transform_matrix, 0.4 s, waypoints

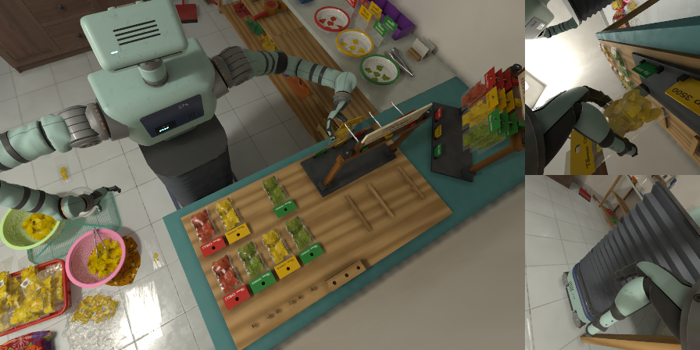R 63 -378 696, 1 0 -100, -50 87 -1, 81, tips 13 -10 103, 18 89 104, 3 90 105. L 369 523 930, 96 -7 -29, 7 100 -1, 76, tips 13 5 104, 18 -85 105, 4 -81 105. Base. Camera 663 -43 1749, -33 24 -91, 51 86 4
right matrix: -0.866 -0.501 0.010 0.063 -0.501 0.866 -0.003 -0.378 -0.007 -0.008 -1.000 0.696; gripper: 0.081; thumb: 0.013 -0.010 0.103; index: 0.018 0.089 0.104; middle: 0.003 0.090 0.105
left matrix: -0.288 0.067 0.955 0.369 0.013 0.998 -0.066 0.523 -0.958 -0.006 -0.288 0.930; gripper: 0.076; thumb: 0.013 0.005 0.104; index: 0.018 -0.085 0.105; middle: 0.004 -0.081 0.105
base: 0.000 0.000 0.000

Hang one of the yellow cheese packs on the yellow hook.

right matrix: -0.865 -0.501 0.010 0.063 -0.501 0.866 -0.003 -0.378 -0.008 -0.008 -1.000 0.696
left matrix: -0.177 0.020 0.984 0.382 0.003 1.000 -0.020 0.561 -0.984 -0.001 -0.177 0.933; gripper: 0.061; thumb: 0.013 -0.003 0.106; index: 0.017 -0.080 0.106; middle: 0.004 -0.079 0.105
